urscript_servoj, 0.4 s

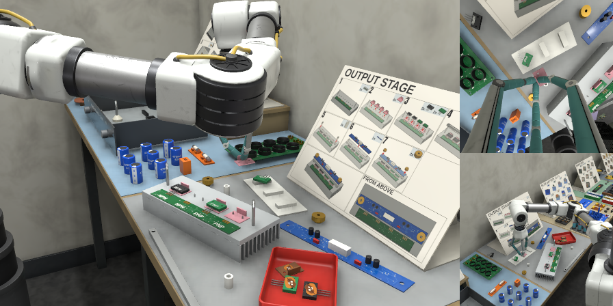R joints 85 54 -69 103 -100 104 30, 533 -244 867, 4 -8 -100, -96 -27 -1, 2, tips 0 -8 199, 8 4 200, -6 2 199. Torso joints 248. Base. Camera -59 -1003 1246, 55 75 -36, 80 -59 0
servoj([1.4821, 0.9398, -1.1990, 1.7990, -1.7475, 1.8228, 0.5281])
rq_move(252)
set_thumb([0.000, -0.008, 0.199])
set_index([0.008, 0.004, 0.200])
set_middle([-0.006, 0.002, 0.199])
set_torso([0.248])
set_base([0.000, 0.000, 0.0000])

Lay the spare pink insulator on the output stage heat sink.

servoj([1.3985, 1.1454, -1.1276, 1.9852, -1.6080, 1.8385, 1.3595])
rq_move(255)
set_thumb([0.000, -0.005, 0.198])
set_index([0.001, 0.000, 0.197])
set_middle([-0.001, 0.000, 0.198])
set_base([0.000, 0.000, 0.0001])
